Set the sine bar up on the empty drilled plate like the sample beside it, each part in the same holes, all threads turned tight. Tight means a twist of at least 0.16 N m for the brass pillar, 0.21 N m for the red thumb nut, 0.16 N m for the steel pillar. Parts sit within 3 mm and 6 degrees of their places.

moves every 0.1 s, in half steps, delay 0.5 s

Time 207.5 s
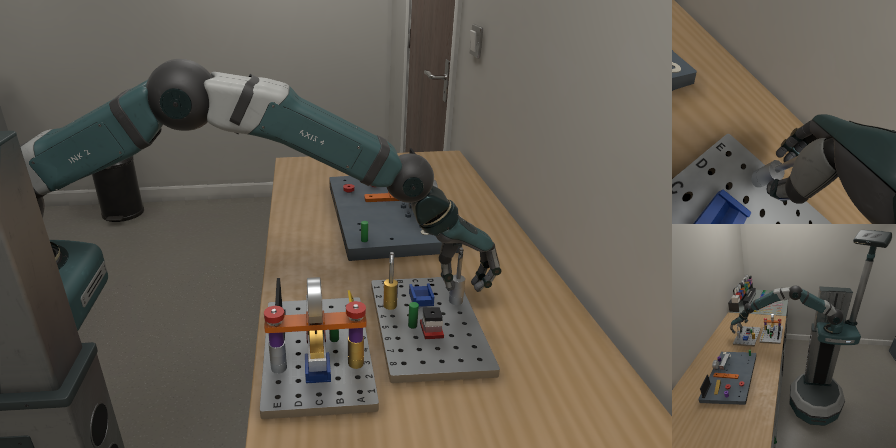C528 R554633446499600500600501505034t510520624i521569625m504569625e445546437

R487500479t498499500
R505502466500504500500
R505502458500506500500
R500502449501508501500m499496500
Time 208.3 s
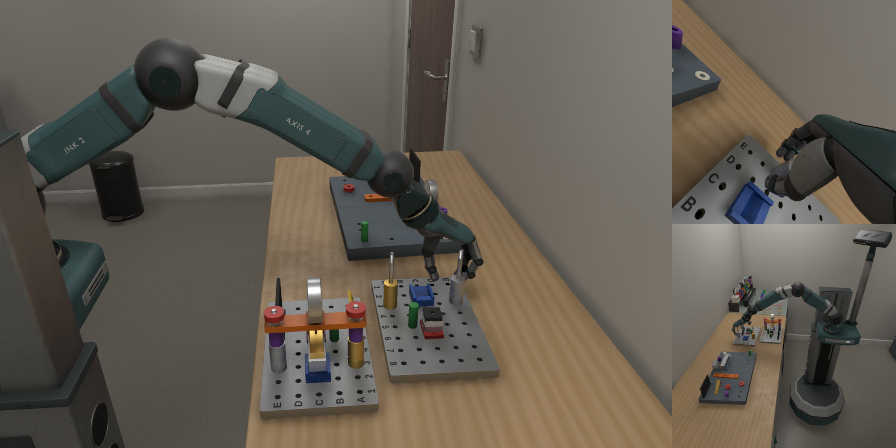C528 R548632451500600500600500508032t515525624i521569625m505575626e441539439

R551500506
R540502523500498500500i501500500
R512500532500496500500i500502500
R497498535499494499500
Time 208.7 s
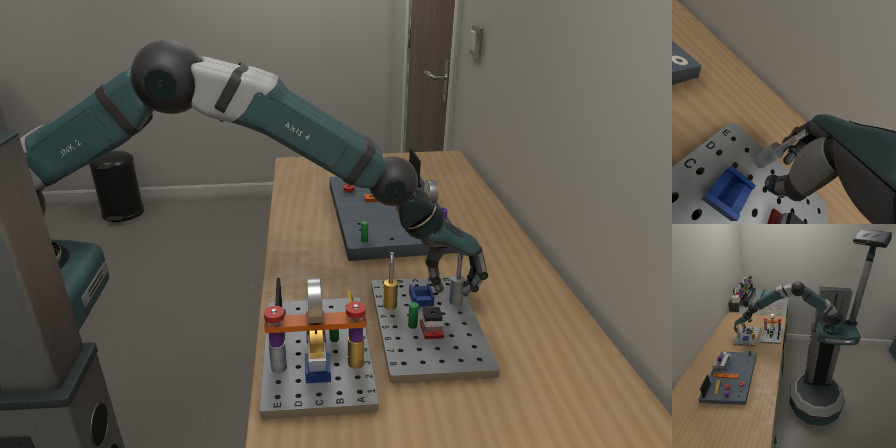C528 R548633441499600500600501502030t515525624i521574626m504567625e441539436

R498500540499494499500
R501500540501494499500t506503500
R498498534501496499500t507507500
R472498525500496500500
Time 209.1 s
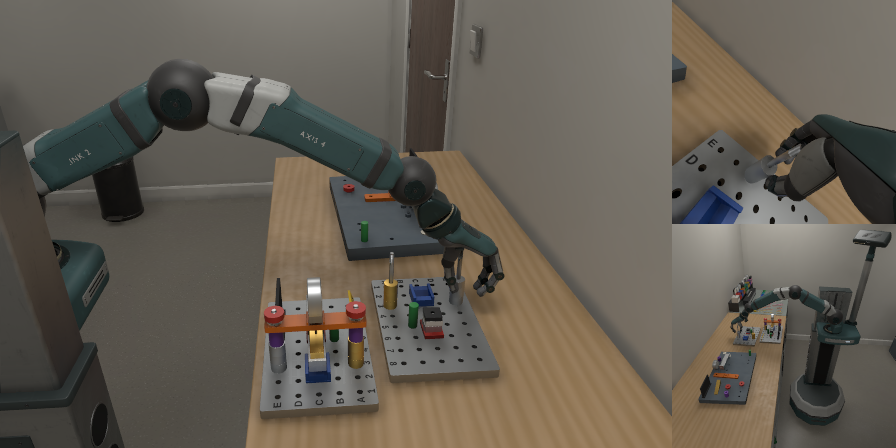C528 R555633443499600500600501503029t513524624i522568625m504569625e445546436

R448498517t500502500
R459498499500500500500t498499500
R487500479500504500500t498499500
R505502466500506500500
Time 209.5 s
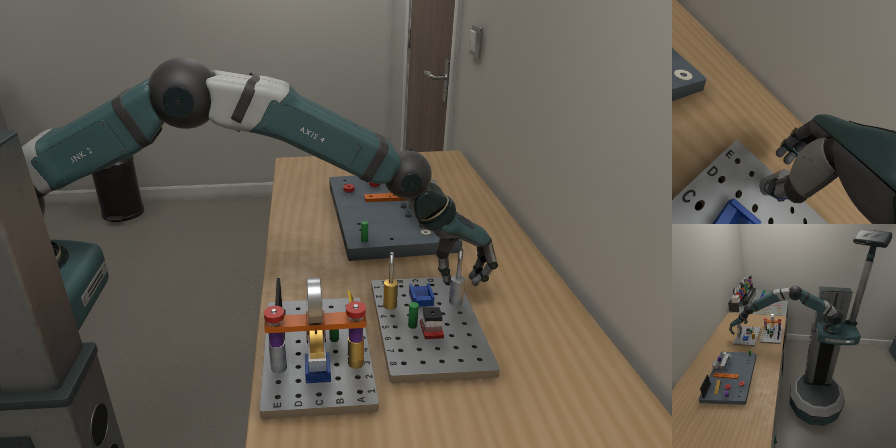C528 R554633451499600500600501507031t515522624i521569625m504569625e445546439

R505502458500506500500
R500502449500508503500
R497502449500508503500m499491498
R494502454m500491498
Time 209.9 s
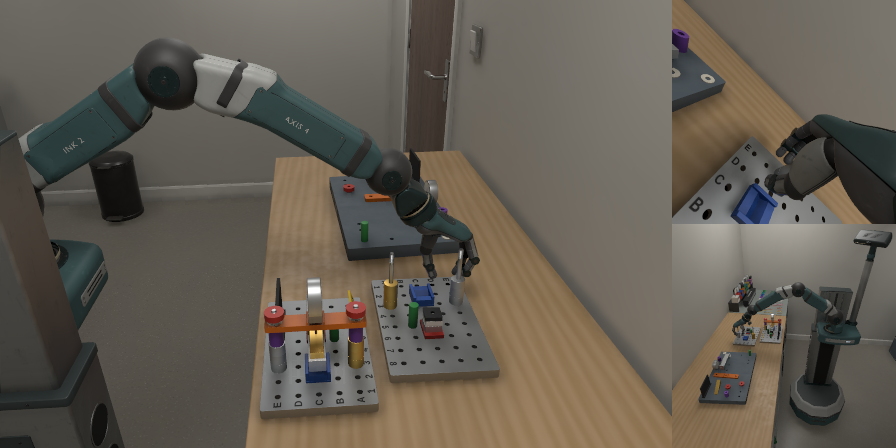C528 R547632453500600500600500509029t516525624i521569625m504569625e441539440

R492502461500506500500i498491499m500497499
Ri499489499m500501500
R499500493i500495499
R500500500i501500500
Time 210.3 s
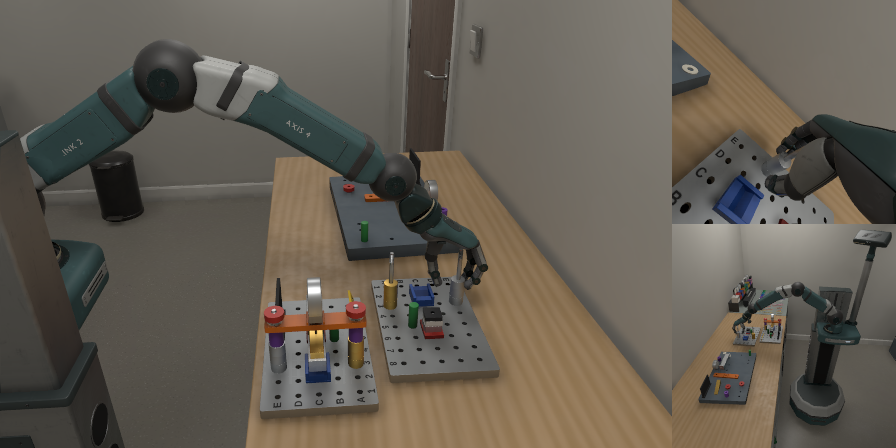C528 R548632446500600500600500505034t515525624i522576626m504573626e441539437

Ri500502500
R504500502
R529500506
R550500511500498500500
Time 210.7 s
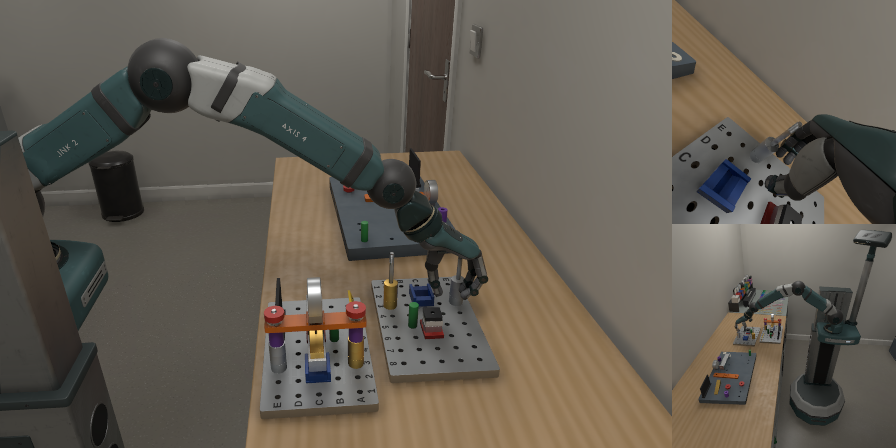C528 R547633440500600500600500501028t515525624i521567625m504568625e441539434

R540500521500496500500
R514500531500496500500
R498498537500494500500
R498500540500494500500
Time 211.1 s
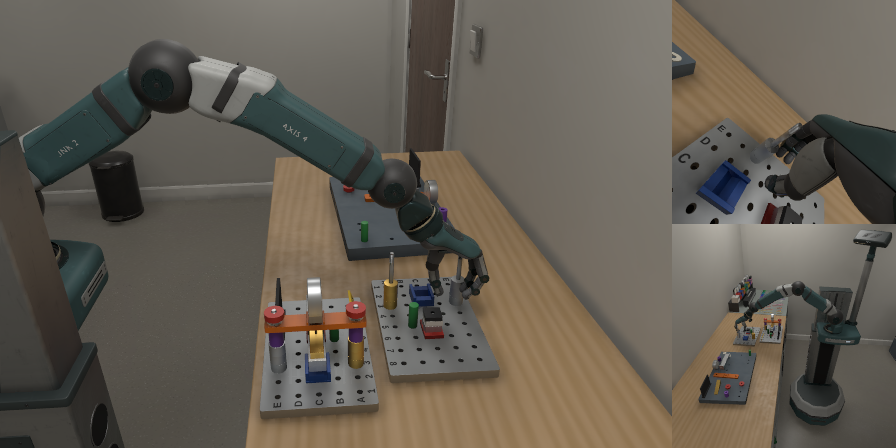C528 R548633440500600500600500501029t515525624i521568625m504569625e441539435

R499500538500494500500t506504500
R498500534t507507499
R472498525501496499500t505507499
R447498518t500502499
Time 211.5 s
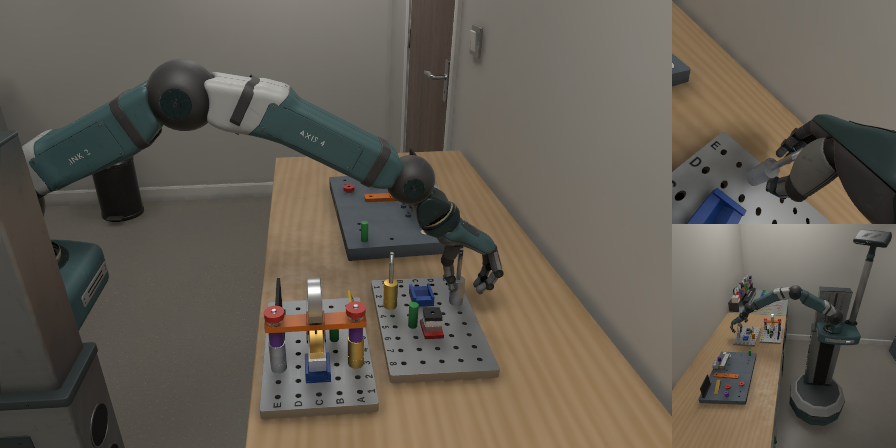C528 R555633445499600500600501504031t511523624i521569625m504569625e445546436

R457498500t498499500
R488500481500502500500
R506502468500504500500
R505502458501506501500
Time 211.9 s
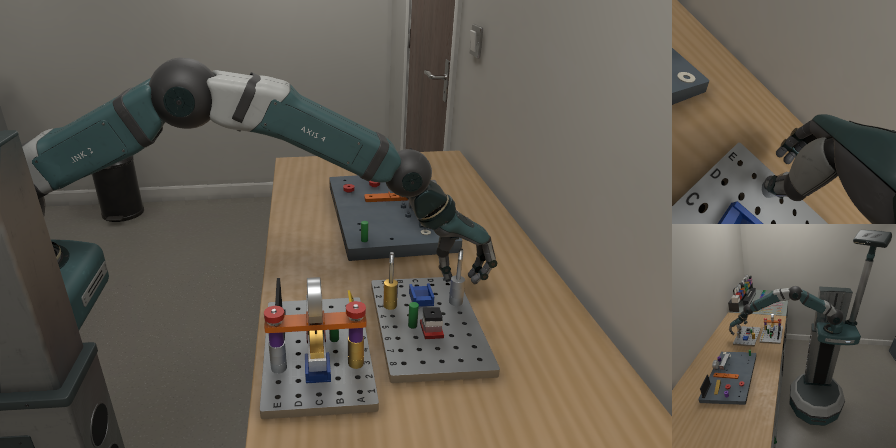C528 R554633452499600500600501508029t516525624i521569625m504569625e445546439

R499502450500508503500
R497502449500508503500m499491498
R494502454500508500500m500490498
R496502463500506500500i499491499m500496499
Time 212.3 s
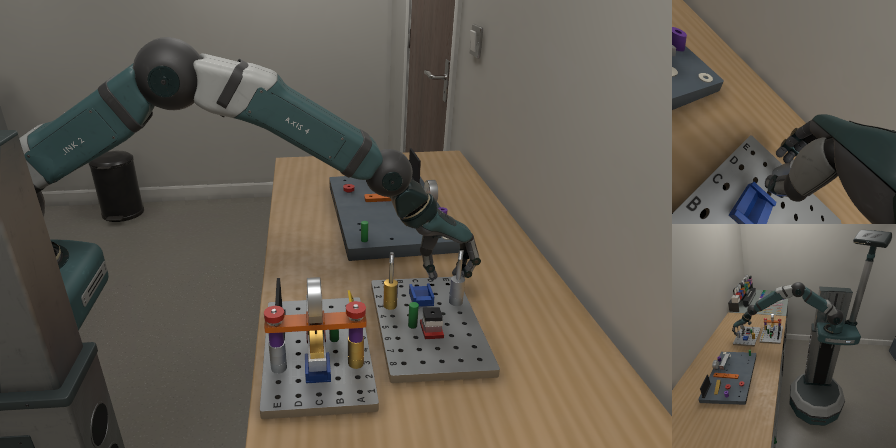C528 R548632452500600500600500508030t515525624i521569625m505571625e441539440

R522500483i499490499m500500501
R549500504m500502501
R541502522500496500500i500499500
R514500531500494500500i500502500
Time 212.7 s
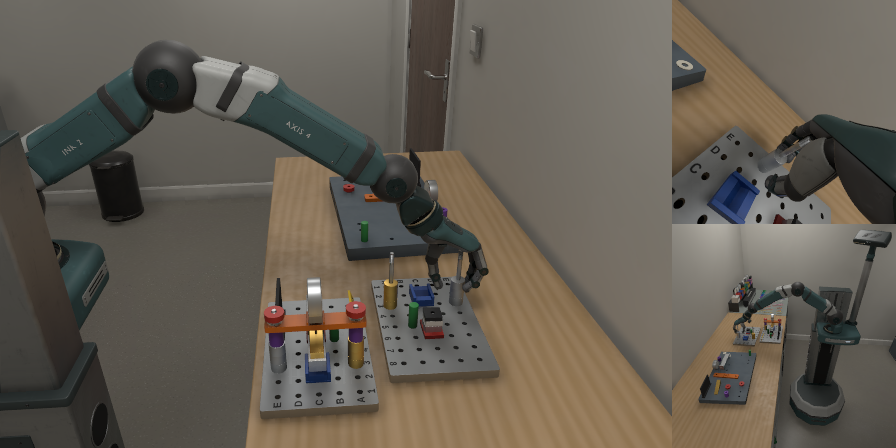C528 R548632444500600500600500504034t515525624i522577626m504569625e441539436

R498498537500494500500
R498498540500494500500
R501498540t506504500
R497498535501496499500t506507500
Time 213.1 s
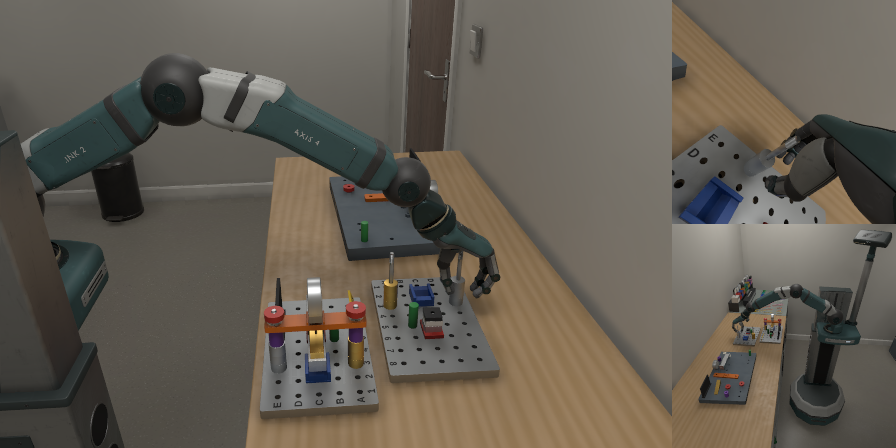C528 R554633441499600500600501502028t515524624i521567625m504568625e444544435

R470500527500496500500t504507500
R447500515500496500500t500502500
R460498498500500500500t499499500
R488498478500504500500
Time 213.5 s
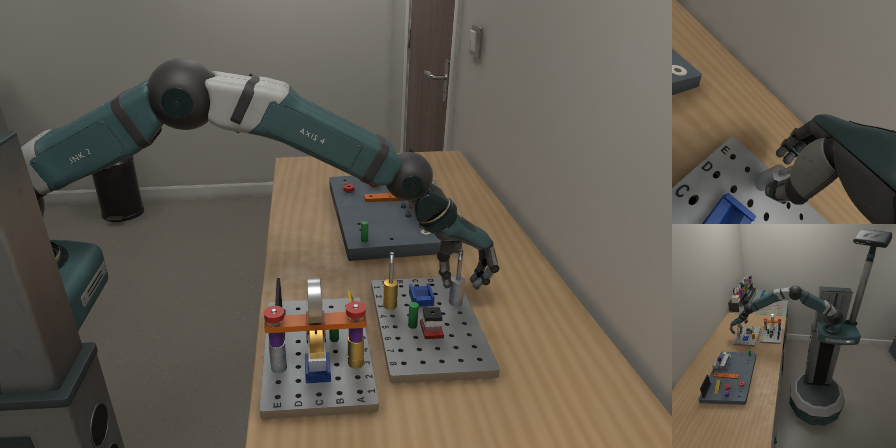C528 R554633449499600500600501507035t512519625i521569625m504569626e445546438

R505502466500506500500t499499500
R504502459500506500500
R500502452501508501500
R497502449500508503500m498491498
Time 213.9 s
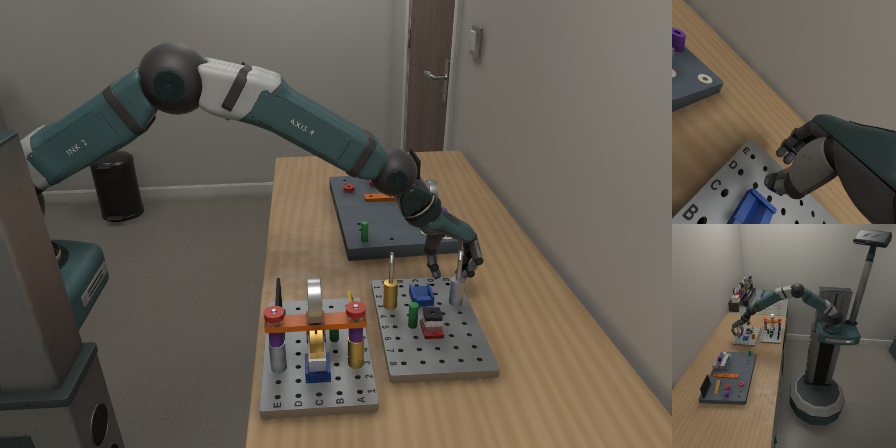C528 R547633453499600500600501509028t516526624i521569625m504569626e442541440

R496502450499508501500i499498500m499489497
R498502456i498492499m500491497
R522500480i498489499m500499500
R548500505500500500500i499495500m500502501
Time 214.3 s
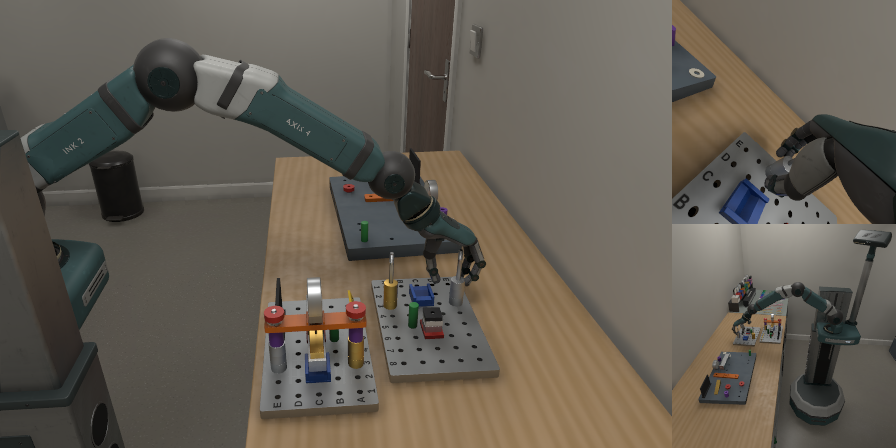C528 R548632448500600500600500506034t515525624i521569625m505577627e441539438

R541502522500498500500i501500500
R513500529500496500500i501502500
R483500529500496494500
R470506524499494490500
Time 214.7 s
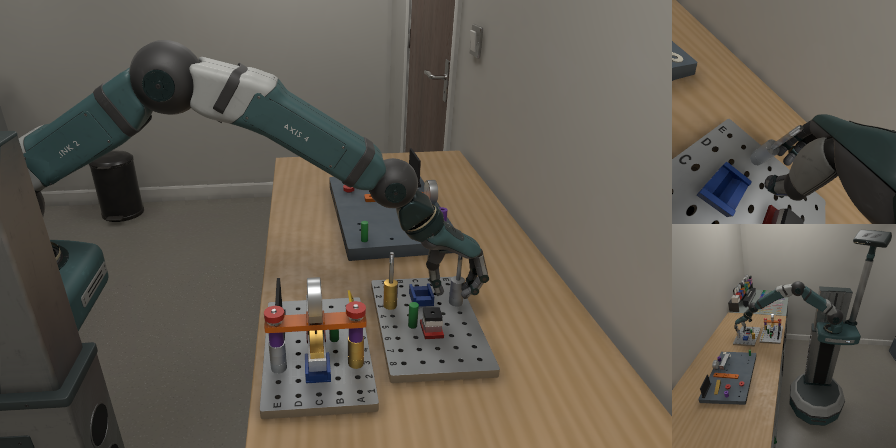C528 R548633440500600500600500502028t515524624i521570625m504566624e441539435

R476506516492486494500t504502500
R490502507485478498500
R499500501480474496500t500501500
R499502501480474496500
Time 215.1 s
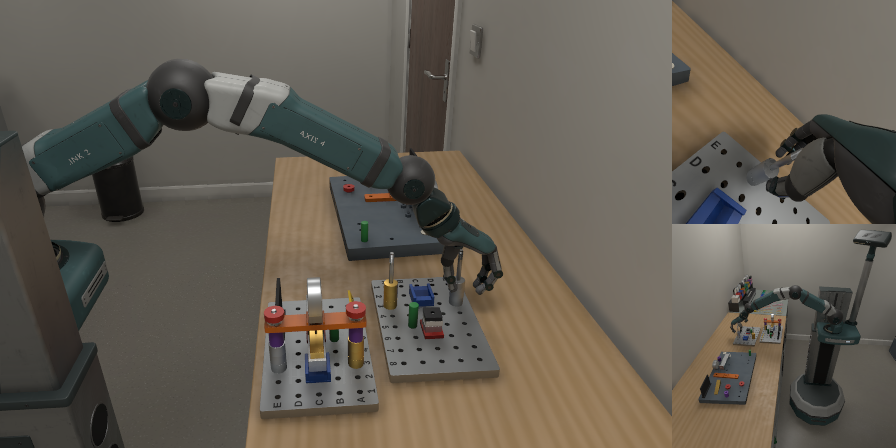C528 R554633444500600500600500504030t511523624i521568625m504568625e445546436

R497500503480474496500t499500500
R497500503479474495500
R498502504481476493500
R498502504482476492500
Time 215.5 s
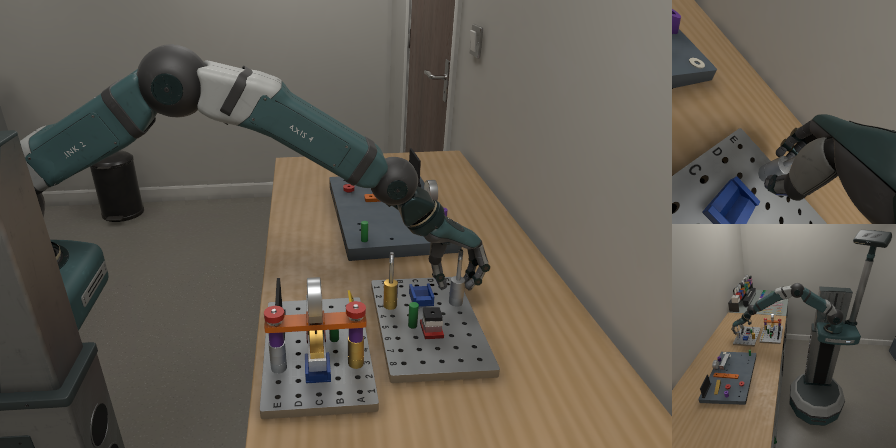C528 R551634447505600493599497516029t516525625i521569625m504568625e442541438

R497502503482478492500
R496500501484480491500
R499500501489486494500
hold
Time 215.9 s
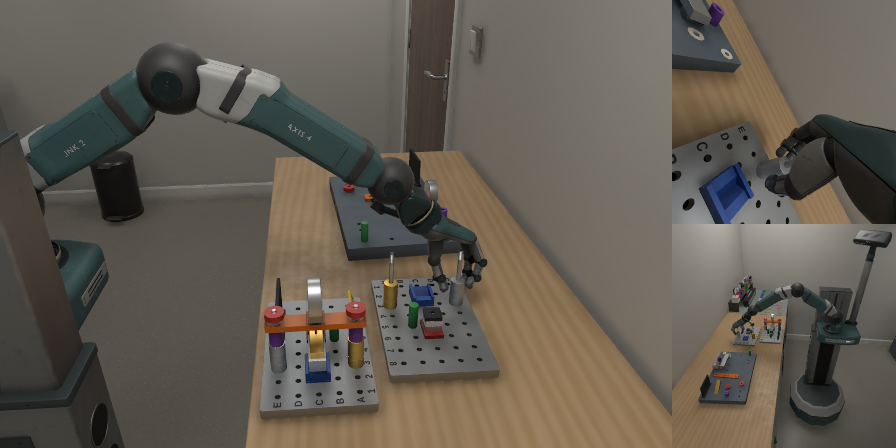C528 R551634447511597479594497535029t515525624i521569625m504568625e442541439

hold
hold
hold
R499500501t500505500i500495500m501495500
